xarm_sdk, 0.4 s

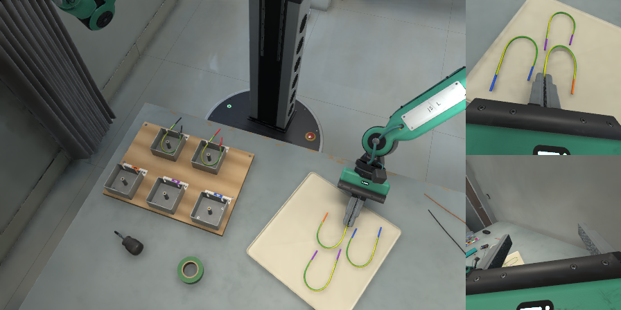R 584 -181 536, 66 75 -8, 75 -66 -2, 110. L 474 444 26, 76 3 -65, 4 -100 0, 2. Camera 873 369 915, -43 -26 -86, -45 89 -5
right.set_servo_cartesian([584.5, -181.2, 535.7, -162.5, -85.5, 31.4])
right.set_gripper_position(850)
left.set_servo_cartesian([473.8, 444.3, 25.8, -179.7, -49.4, 2.1])
left.set_gripper_position(16)

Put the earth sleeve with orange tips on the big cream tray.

right.set_servo_cartesian([584.5, -181.1, 535.7, -162.3, -85.6, 31.2])
left.set_servo_cartesian([473.5, 443.1, 26.6, -179.7, -49.4, 2.1])
left.set_gripper_position(1)
